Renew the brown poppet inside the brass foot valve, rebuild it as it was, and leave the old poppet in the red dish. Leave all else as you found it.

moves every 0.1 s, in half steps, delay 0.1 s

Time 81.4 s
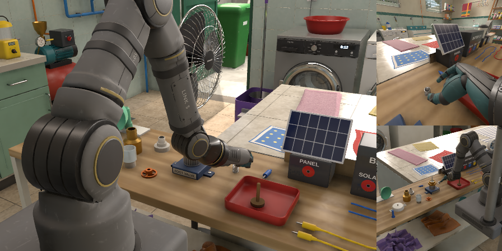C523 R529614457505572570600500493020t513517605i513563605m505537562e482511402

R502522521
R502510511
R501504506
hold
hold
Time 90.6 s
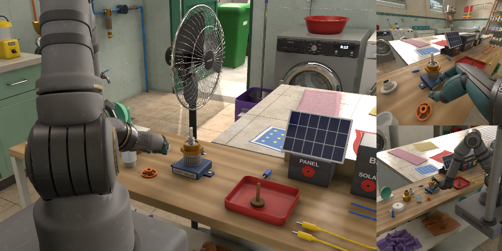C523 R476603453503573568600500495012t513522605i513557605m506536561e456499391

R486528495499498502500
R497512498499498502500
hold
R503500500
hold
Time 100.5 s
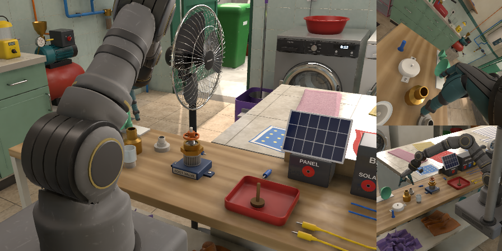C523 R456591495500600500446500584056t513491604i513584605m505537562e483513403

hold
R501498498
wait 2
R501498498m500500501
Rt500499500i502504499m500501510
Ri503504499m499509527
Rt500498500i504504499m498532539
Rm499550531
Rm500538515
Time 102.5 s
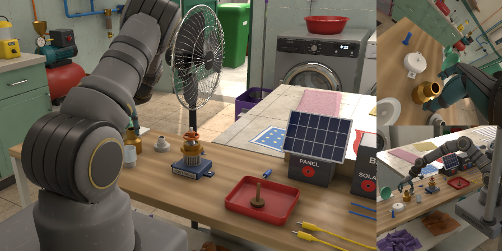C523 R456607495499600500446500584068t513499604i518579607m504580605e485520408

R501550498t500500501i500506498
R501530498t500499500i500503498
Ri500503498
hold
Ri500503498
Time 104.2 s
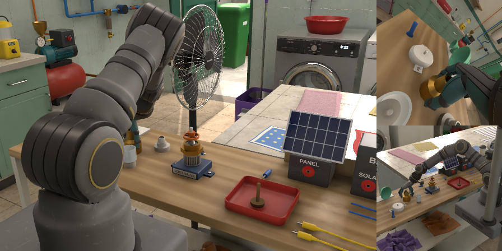C523 R456614495500600500446500584056t513506604i517575605m504574605e486524410

Rt500505500i500495500m499500500
Rt500505500i500495500m500502500
Rt499500500i501500500m500499500
Rt501514499i500491500m500494500
Rt502529494i500481498m500489498
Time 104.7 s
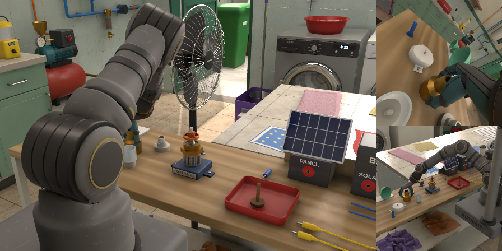C523 R456614495500600500446500584049t513510605i518571605m503572605e486524410

Rt504539488i499474495m500486497
hold
R501486498t503539487i499473494m501484497
R501466498
R508434496500494500500
R517402490500484500500
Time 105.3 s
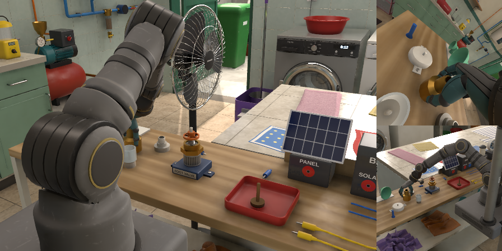C523 R456609494500600500445500583047t513511605i518570605m503571605e486521408

R532384478500470500500
R545380470500456500500
R558390462500444500500
R568406455500432500500
R577430449500424500500
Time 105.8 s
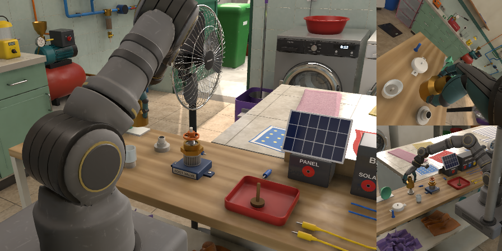C523 R466585488500600500420501560047t513511605i518570605m503571605e493516400

R582452445500418500500
R586472443500416500500
R587486441499414502500
R586496440499414502500
R586498440499412502500t505539486
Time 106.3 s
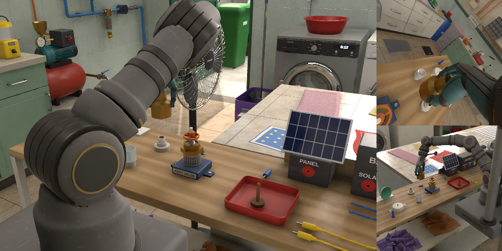C523 R484579476500600500400500501047t513511605i518570605m503571605e500525402

R583500443500414500500
R578500447500420500500
R561510457498436499500
R537522472498460499500
R517528485
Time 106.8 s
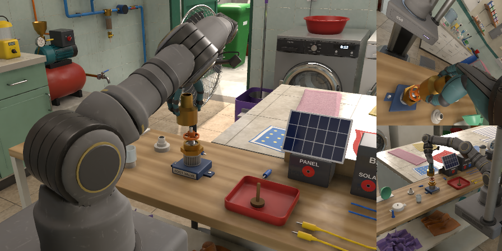C523 R499581466500600500414500449047t514511605i518570605m503571605e499533407

hold
hold
hold
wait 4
R501508498
R501520498501500498500
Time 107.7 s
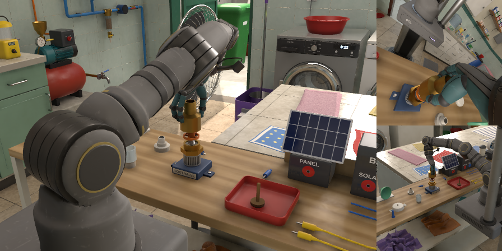C523 R500583465500600500415500447047t514511605i518570605m503571605e499534407

R501526498
R501526498t502539486
R501522498
R501518498
hold
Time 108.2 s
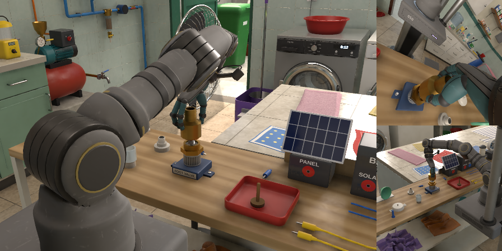C523 R500589465501600500415501447047t514511605i518570605m503571605e500535407

R501502498503500500500
hold
hold
hold
hold
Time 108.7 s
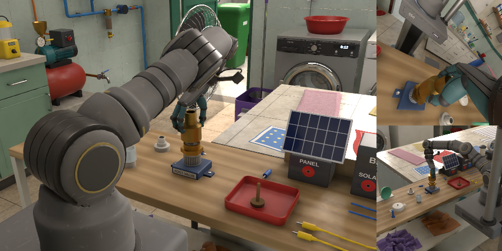C523 R500590465501600502415502447047t514511605i518570605m503571605e501535406

hold
R503504500499500502500
R503510500
R503516500
R501518498
R501518498
R501514498
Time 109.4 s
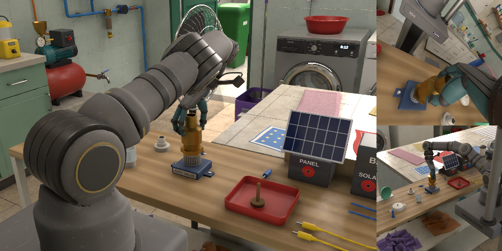C523 R501593465501600501415501447047t514511605i518570605m503571605e501536407

hold
R500502500
hold
hold
R500500500498518499500
R500500500498542499500
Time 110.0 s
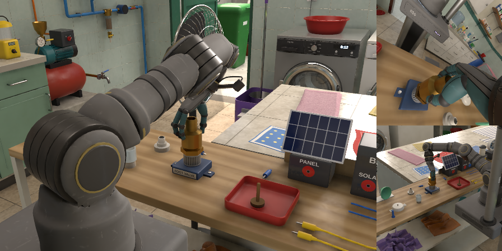C523 R501595465501600501415501448047t513511605i518570605m503571605e501537406

R500500500500578500500
R500500500500606500500
R500500500500624500500
R500500500500630500500
R500500500500632500500
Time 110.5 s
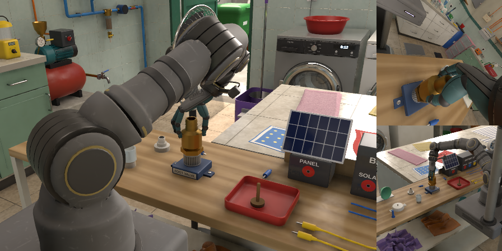C523 R501595465501600500400501504047t514511605i519570605m504571605e508527394

R500500500500632500500
R499500502500632500500
R499502502498632499500
R499504502498630499500
R500504500498626499500
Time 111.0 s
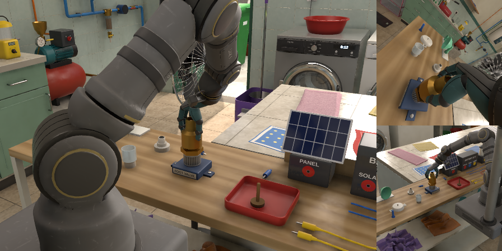C523 R500595465500600498460502592047t513511605i519570605m504570605e498503379

R503502500500606497500
R503502500500582497500
R503502500498566499500
R503504500498558499500e404496536
R503504500498558499500
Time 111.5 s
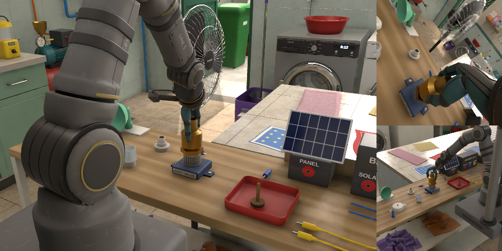C523 R500595465499600498526502597047t513511605i519570605m504571605e477496384

R503504500498562499500
R503502500497564498500e395522539
R503502500497566498500
R504504501497580498500
R504502501497602498500e396564552
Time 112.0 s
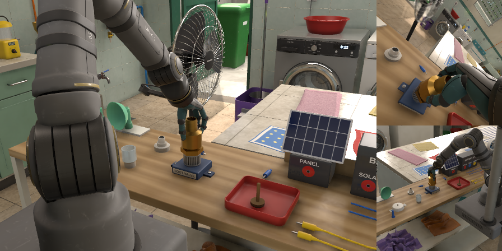C523 R500595465498600500571502570047t513511605i519570605m504570605e451500392

R504502501495620497500
R504502501495628497500
R503502500497632498500
R503502500496632499500
R503502500496632499500
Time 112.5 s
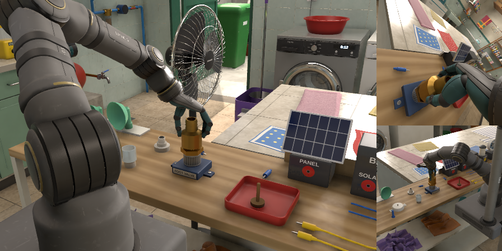C523 R500595466498600501600502495047t513510605i519569605m504570605e438515403

R503502500496630499500
R501502498497630500500
R501502498497630500500t506540486i498474494
R500502497496602502500
R500502497496558502500
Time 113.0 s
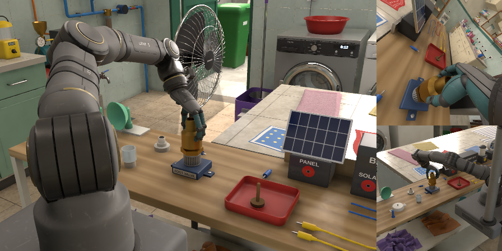C523 R501595466500600502548502412047t512511604i518569605m503570605e452533417

hold
hold
hold
R498502499498502499500t502529493i499482497m501490498
R498500499498504499500t500509499i500495500m500497500
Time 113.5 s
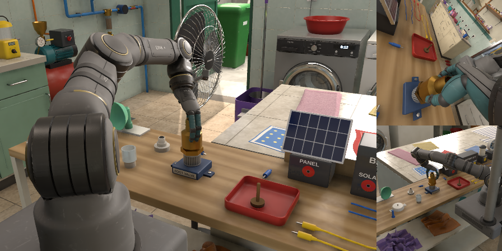C523 R501595466499600501524501403047t515510605i517570605m503570605e460538420

R498500499497498500500t500499500i500501500m500501500
R498500499497490500500t500499500i500501500m500501500
R500500500498478499500t500499500i500501500m500502500
R500500500500464500500t499499500i500502500m500502500
R501500498500432500500t499494499i500506500m500506500
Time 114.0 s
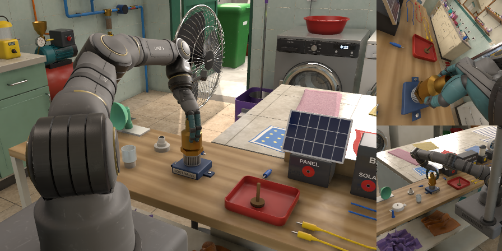C523 R500595466500600499528499404052t515507605i518572605m503572605e459538420

R501498498502398501500t498491500i500509500m500508500
R501498498500376500500t498495500i500506500m500505500
R501498498500366500500i500501500m500501500
R501498498500364500500t499502500i500496500m500497500
R501498498500364500500i500496500
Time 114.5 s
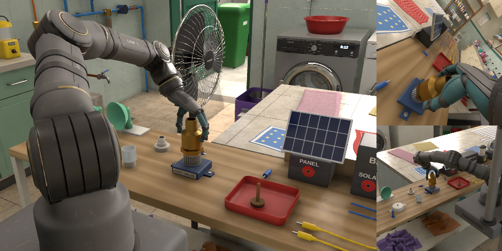C523 R500595466499600500590501457066t513501604i518580605m503578606e440520408

R501498498501364498500
R501500498501366498500
R500502497502372501500
R501502498500378503500
R502498501502396501500
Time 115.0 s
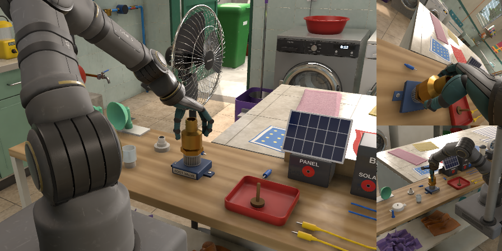C523 R500596465499600498584501555062t513502604i518576605m503576606e450501394

R502494504504418501500
R500494503503436500500e601478463
R503496502502444501500
R504496501500446503500e602498466
R504496501500442503500
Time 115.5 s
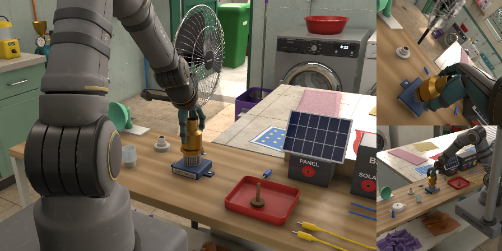C523 R500596465500600499538501592062t513502604i518576605m503576606e474496386

R502496501500438503500
R502496504502436501500e603526464
R502494504502434504500
R500496503502418504500e599548474
R502496501502394504500
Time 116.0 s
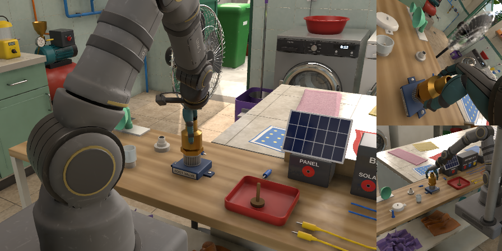C523 R500595465501600499491502600062t513502604i518576605m503576606e496502379

R504498501502376504500
R504498501500368503500
R506500499500366503500
R501502498502364501500
R501502498500366500500
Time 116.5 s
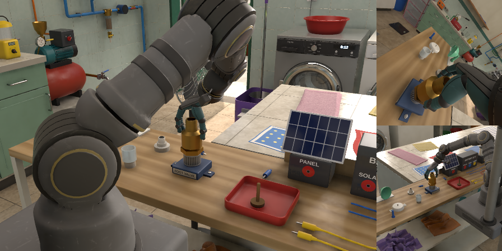C523 R500595466500600500413500550062t513502604i518576605m503576606e512522386

R500502497500366500500
R500502497498366499500
R500502497497366500500
R498500499497398500500
R496498499497444500500
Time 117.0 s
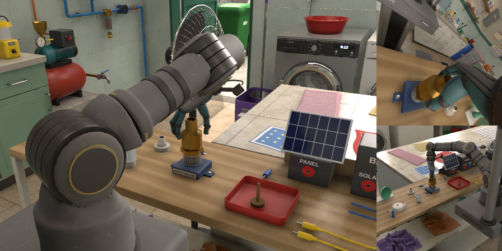C523 R501595466499600500413500451062t513502604i518576605m503576606e501540408

R498498499498480499500
hold
hold
R500498500501496498500t500501500i500499500m500499500
Rt500505500i500495500m500495500
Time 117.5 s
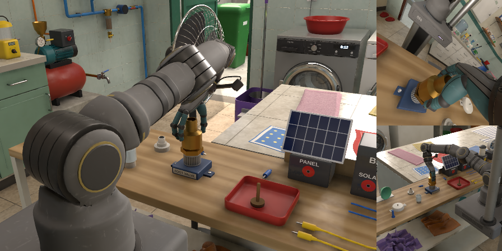C523 R500595466499600499421499438062t513502604i518576605m503576606e498542410

R500498500500500500500t500505500
R501500498500510500500t500505500i500495500m500495500
R501500498500522500500t500505500i500495500m500495500
R501500498500536500500t500505500i501500500m500495500
R502498501500568500500t501507500i500496500m500498499
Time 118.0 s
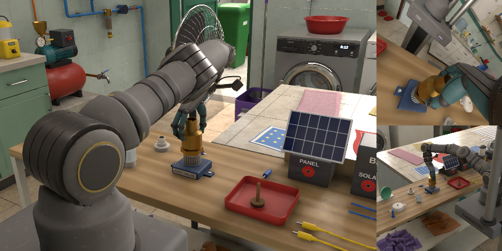C523 R500595466500600499417500443051t512507604i518571605m503570606e501540408

R502500501500602500500t502522497i499486499m500493498
R501498498500626500500t503535491i499476496m501488497
R501498498500634500500t503538489i499473495m501486497
R500498497500636500500t503539488i499472494m501485497
R498498499500636500500t504539487
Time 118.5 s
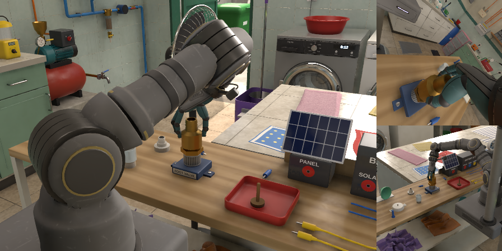C523 R500595466500600499401501512047t512510604i519570605m504569605e511528392

R498498499500636500500
R498500499500634500500t505540487
R498500499500634500500
R498502499500630500500
R498500499501608498500t507541487
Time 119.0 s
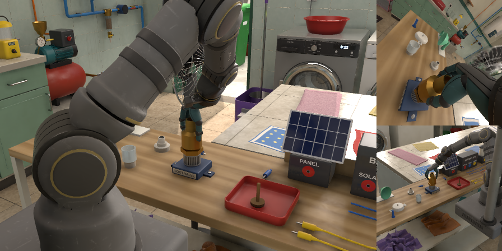C523 R500596465500600499470501595047t510509604i519569606m504568605e498503378

R498500499501582498500
R498500499498562499500
R497502500498556499500
R497502500498554499500e402492536
R497502500498554499500t508540487
